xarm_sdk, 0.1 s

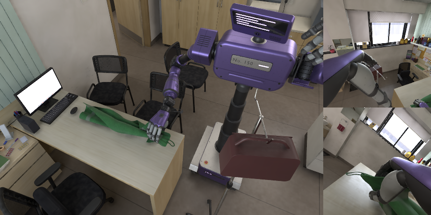R 564 -518 97, 50 1 -86, 86 0 50, 53, tips 27 38 217, 37 121 219, 7 114 219, -22 123 213, -48 127 191. L 519 191 1134, 13 -59 -80, -99 0 -16, 168, tips 26 19 216, 37 -182 218, 7 -183 219, -22 -184 213, -49 -181 180. Camera 1472 23 1593, -61 -33 -72, -45 89 -3
right.set_servo_cartesian([563.9, -517.8, 97.2, 149.8, -0.5, 90.1])
right.set_gripper_position(270)
right.move_thumb(27.2, 38.0, 217.4)
right.move_index(36.7, 121.0, 219.2)
right.move_middle(7.0, 114.2, 218.7)
right.move_ring(-21.8, 122.5, 212.6)
right.move_little(-48.5, 126.7, 191.1)
left.set_servo_cartesian([518.7, 190.6, 1134.4, -169.0, -35.5, -96.4])
left.set_gripper_position(850)
left.move_thumb(26.3, 18.5, 216.2)
left.move_index(36.8, -182.4, 218.3)
left.move_middle(7.0, -183.0, 219.2)
left.move_ring(-21.9, -184.0, 212.8)
left.move_little(-49.1, -180.8, 180.0)

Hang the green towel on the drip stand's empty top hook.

right.set_servo_cartesian([569.1, -510.3, 147.2, 151.4, -2.4, 91.1])
right.set_gripper_position(195)
right.move_thumb(28.4, 68.3, 210.8)
right.move_index(35.9, 104.3, 215.3)
right.move_middle(6.8, 105.7, 216.0)
right.move_ring(-21.8, 118.6, 211.6)
right.move_little(-47.6, 125.0, 191.1)
left.set_servo_cartesian([518.5, 191.0, 1134.4, -169.0, -35.5, -96.4])
left.move_index(36.9, -182.3, 218.3)
